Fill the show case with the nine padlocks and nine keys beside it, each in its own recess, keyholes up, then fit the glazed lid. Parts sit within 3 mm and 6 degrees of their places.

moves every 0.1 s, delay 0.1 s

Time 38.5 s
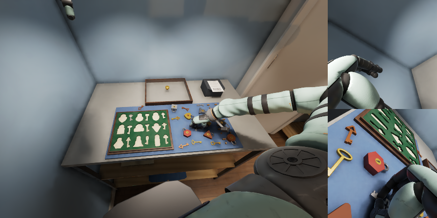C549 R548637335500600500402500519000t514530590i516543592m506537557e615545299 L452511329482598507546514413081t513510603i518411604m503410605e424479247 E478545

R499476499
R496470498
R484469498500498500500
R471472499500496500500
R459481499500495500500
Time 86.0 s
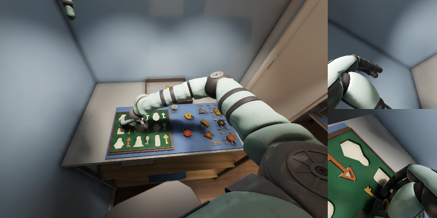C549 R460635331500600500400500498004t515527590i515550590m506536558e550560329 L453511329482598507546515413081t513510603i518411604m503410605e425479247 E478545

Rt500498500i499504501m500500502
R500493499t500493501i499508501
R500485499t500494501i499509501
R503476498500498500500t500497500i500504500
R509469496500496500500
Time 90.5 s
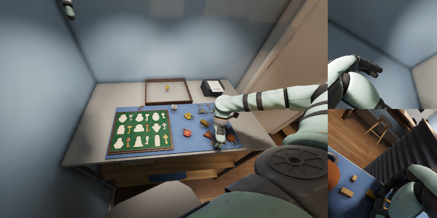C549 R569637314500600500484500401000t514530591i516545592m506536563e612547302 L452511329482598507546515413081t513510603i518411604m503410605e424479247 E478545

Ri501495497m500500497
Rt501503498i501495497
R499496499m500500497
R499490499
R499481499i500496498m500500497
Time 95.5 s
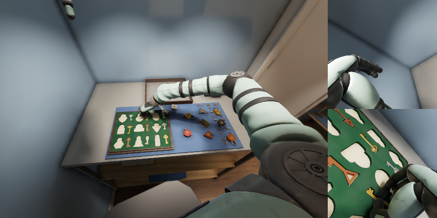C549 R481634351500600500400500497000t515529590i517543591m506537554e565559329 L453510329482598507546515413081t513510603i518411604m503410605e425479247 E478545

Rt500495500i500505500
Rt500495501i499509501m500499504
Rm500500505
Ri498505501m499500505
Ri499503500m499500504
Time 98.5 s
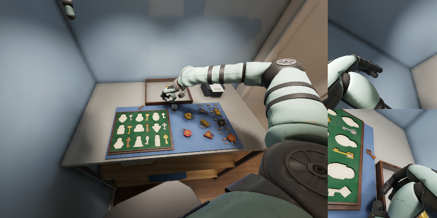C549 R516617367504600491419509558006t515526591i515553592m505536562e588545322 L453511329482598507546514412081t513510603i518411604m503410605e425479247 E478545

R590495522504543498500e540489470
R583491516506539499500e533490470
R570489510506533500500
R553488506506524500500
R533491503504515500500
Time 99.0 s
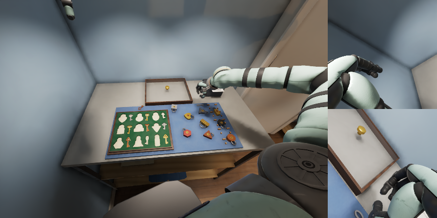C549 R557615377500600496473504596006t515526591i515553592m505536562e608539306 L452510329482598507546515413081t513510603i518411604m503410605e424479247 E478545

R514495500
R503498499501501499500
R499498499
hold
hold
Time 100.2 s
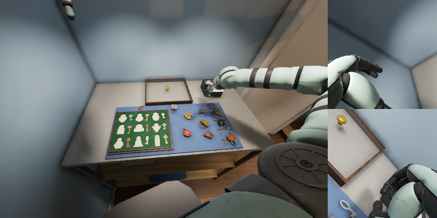C549 R566613378500600500486500599006t515526591i515553592m505536562e611537302 L452511329482598507546515413081t513510603i518411604m503410605e424479247 E478545

R499522499
R500527498500501500500
R500523498
R500516499
R499507498
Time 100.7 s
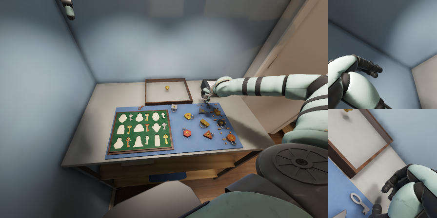C549 R566625378500600499487501599013t514521591i514558592m505536562e609543305 L452511329482598507546514413081t513510603i518411604m503410605e424479247 E478545

R499500498
hold
hold
R500505500t500503500i500497500
R500512501500499500500t501505500i501495500
R499515500i501495500
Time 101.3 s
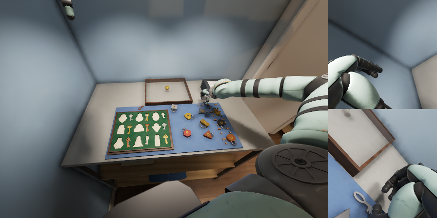C549 R565628378500600500487500599013t514521591i514558592m505536562e609546306 L452511329482598507546515413081t513510603i518411604m503410605e424479247 E478545

R499514500i501495500
R499512499i500495500
R499508498t500501500i500495500
R500503498t500502500i501495500
R500500499t500503500i501495500
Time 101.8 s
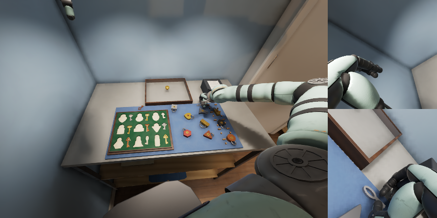C549 R565636379500600499486501599004t515527591i515549592m505536562e607550307 L452511329482598507546515413081t513510603i518411604m503410605e424479247 E478545

R499499499t500504500i501495500
Rt500504499i500496499
Rt500504499
Rt500501499
Rt501503498i501496498m500500499
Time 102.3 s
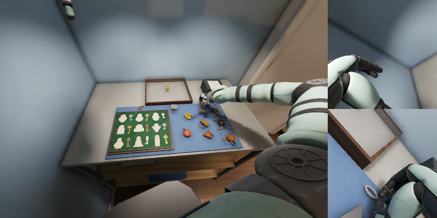C549 R565637379500600499486500599000t515530591i516544592m505536562e607551308 L452511329482598507546515413081t513510603i518411604m503410605e424479247 E478545

Rt500503498m500500497
Rt500504498i501495497
R500496499m500500497
R500490498m500500497
R499482498
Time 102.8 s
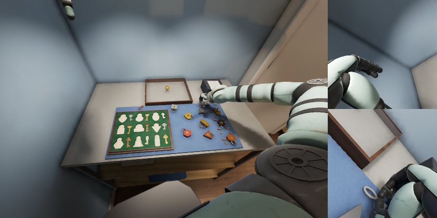C549 R566636379500600499486500599000t515530591i516543592m505537559e607551308 L452511329482598507546514413081t513510603i518411604m503410605e424479247 E478545

R499472498501499500500
R497466497501496500500m500500497
R492469493500488500500
R487476489500480500500
R485486486500475500500
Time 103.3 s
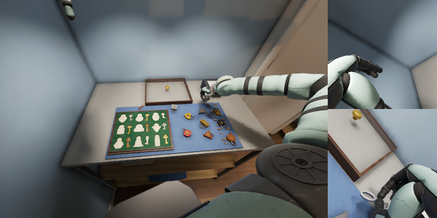C549 R564623377500600500478500597000t514530591i516543592m506537555e610543304 L452511329482598507546515413081t513510603i518411604m503410605e424479247 E478545

R483494485499472500500
R482498485499471500500
R482498485500471500500
R482498485500472501500
R482499485500472501500
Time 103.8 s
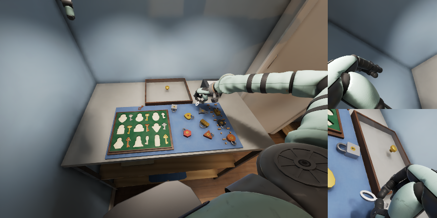C549 R555620370501600500433500574000t514530591i516543592m506537554e611540303 L452511329482598507546514413081t513510603i518411604m503410605e424479247 E478545

R482499484500471500500
R481498484499471500500
R482498485499471500500
R482499485500472501500e492511509
R482499485500472501500e489511512
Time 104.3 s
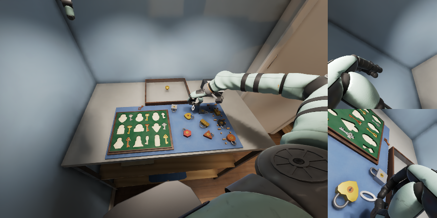C549 R545620362500600500403500524000t514530591i516543592m506537554e609545306 L452511329482598507546515413081t513510603i518411604m503410605e424479247 E478545

R482498485500472500500e487510513
R482499484500472499500
R483498485500472500500
R483499485499472500500
R483498485499472499500
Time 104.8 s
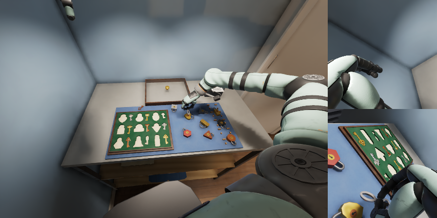C549 R535620354500600501405500470000t514530591i516543591m506537554e603550312 L452511329482598507546515413081t513510603i518411604m503410605e424479247 E478545

R482498485500472499500
R482498485500472500500
R482498485500472500500
R482498485500472500500e475504514
R483498485500472500500
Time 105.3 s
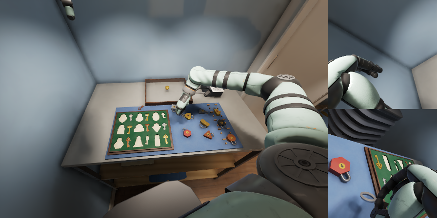C549 R526620346500600500434500425000t514530591i516543591m506537554e592555319 L452511329482598507546515413081t513510603i518411604m503410605e424479247 E478545

R483498485500472499500
R482499484500472499500t501505498i500497499m500501500
R482499485500472500500
R483498485500472500500
R483498484500473499500
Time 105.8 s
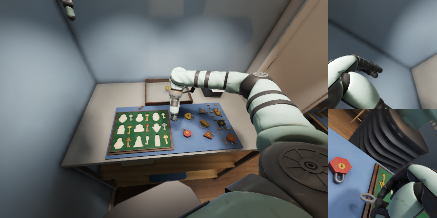C549 R516620339499600500482500402000t514531591i516543592m506537554e579558325 L452511329482598507546514413081t513510603i518411604m503410605e425479247 E478545

R482498484500473499500
R482498485500472500500
R483498485500472500500
R483498485500472500500
R483499484500472500500t501504498i501496497
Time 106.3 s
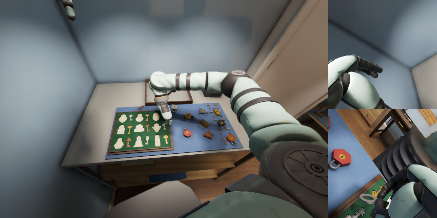C549 R508620332500600500529500404000t514531591i516543592m506537554e563559329 L453511329482598507546515413081t513510603i518411604m503410605e425479247 E478545

R483499485501472500500
R483498485501472500500
R482498485500472499500
R482498485500473499500
R483499485500473500500
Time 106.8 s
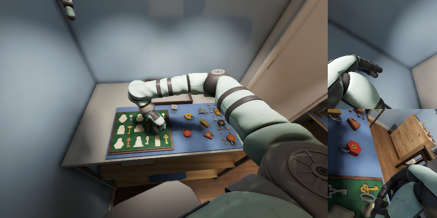C549 R498620324501600500578500438000t515531591i516543592m506537554e548558330 L453511329482598507546515413081t513510603i518411604m503410605e425479247 E478545

R483499485500472501500e473493497
R484500485500472500500e472490496
R484502485500473500500e473493494
R486507487500476500500e478501493
R490514490500483500500
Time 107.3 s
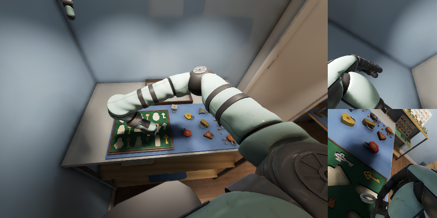C549 R488622316500600500599500485000t515531591i516543592m506537554e533555328 L453511329482598507546515413081t513510603i518411604m503410605e425479247 E478545

R494519493500489501500
R498517497
R500512499
R501506499501500500500
hold
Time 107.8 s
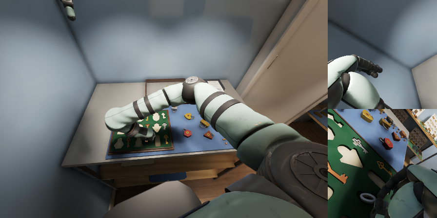C549 R486631314500600500600500499000t515531591i516543592m506537554e528562325 L453511329482598507546514413081t513510603i518411604m503410605e425479247 E478545

hold
R500498499
hold
hold
R501499500
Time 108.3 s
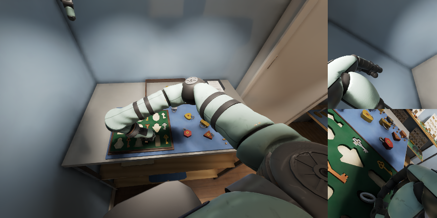C549 R486631314500600500600500499000t515531591i516543592m506537554e528563325 L453511329482598507546515413081t513510603i518411604m503410605e425479247 E478545

hold
hold
hold
R500500499500501500500
R500502499
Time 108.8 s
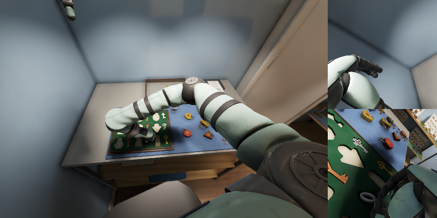C549 R486631314500600500600500499000t515531591i516543592m506537554e529563325 L453511329482598507546514413081t513510603i518411604m503410605e425479247 E478545

R501504499500501500500
R501506499
R500506499
R500505499
hold
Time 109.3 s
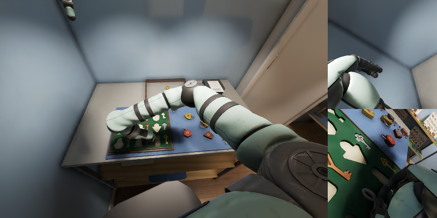C549 R486634314500600500600500497000t515531591i516543592m506537554e528565324 L453511329482598507546514413081t513510603i518411604m503410605e425479247 E478545

hold
Rt501503498i501497498
Rt500501499i500499499
Rt500499500i500501500
Rt500499500
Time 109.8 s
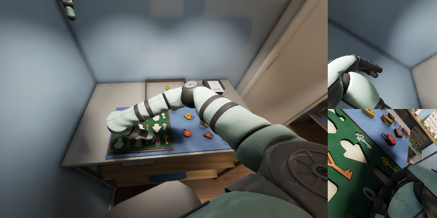C549 R486635314500600500600500497000t515530590i516543592m506537554e528566324 L453511329482598507546514413081t513510603i518411604m503410605e425479247 E478545

Rt500498500i500503500
Rt500497500
Rt500494500i499508500m500500501
Rt500495501i499508500m500499504
Rt500497500m500499506
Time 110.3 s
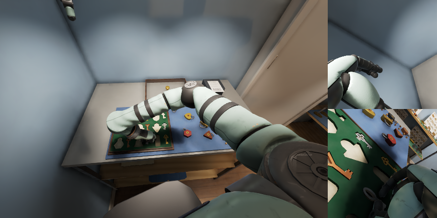C549 R486635314500600500600500497005t515526590i516549591m506537555e528566324 L453511329482598507546514413081t513510603i518411604m503410605e425479247 E478545

Ri499502500
Rt500501500m500500504
Ri500498500
Rt500504499i500496499m500500499
Rm500500497
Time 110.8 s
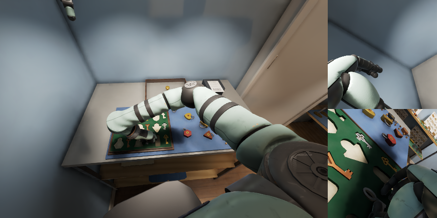C549 R486635314500600500600500497006t515525590i515552591m506536562e528566324 L453511329482598507546514413081t513510603i518411604m503410605e425479247 E478545

Rt500501500i500502500m500500501
Rt500499501i500503501
R501496499t499494501i499507501
R501489499t499493501i499506501
R500479500500501500500
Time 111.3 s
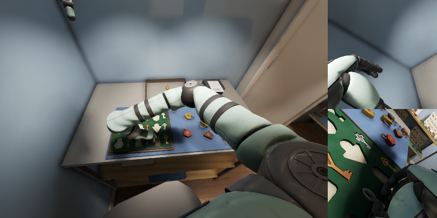C549 R486634314500600500600500497009t514524591i515555592m506536562e529566324 L453511329482598507546514413081t513510603i518411604m503410605e425479247 E478545

R499470502500505500500t500498500
R499469506500511500500
R497477511500521500500
R496487516499530500500
R496494518499533500500
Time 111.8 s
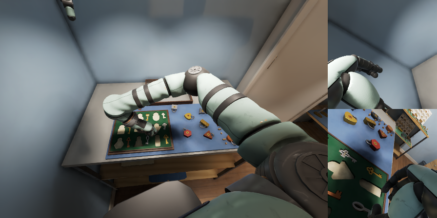C549 R485622317500600501598500479014t514521591i514558592m506536562e529554327 L453511329482598507546515413081t513510603i518411604m503410605e425479247 E478545

R496498518500534500500
R496499518501534500500
R496498518500534500500
R496498518500534501500
R495499518501533501500
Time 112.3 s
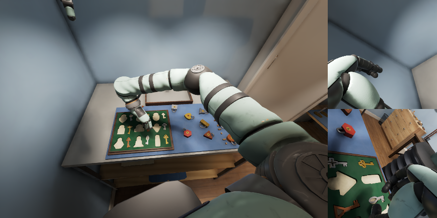C549 R483620329500600499560499420014t514521591i514558592m506536562e531554327 L453511329482598507546515413081t513510603i518411604m503410605e425479247 E478545

R495499518501533500500e509513501
R496498518500534500500e513519501
R496498518500534501500e514521500
R496499518501534501500e514521499
R496499517501534500500e514515500
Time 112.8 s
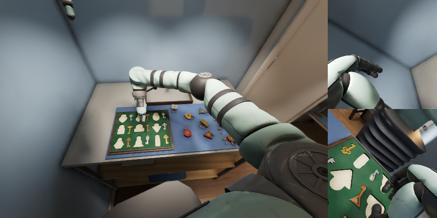C549 R480620338500600500506500400014t514521591i514558592m506536562e537560328 L453511329482598507546514413081t513510603i518411604m503410605e425479247 E478545

R496499517500534500500
R495499517500534501500
R495498518501534501500
R495498518501533500500
R495498517501533500500
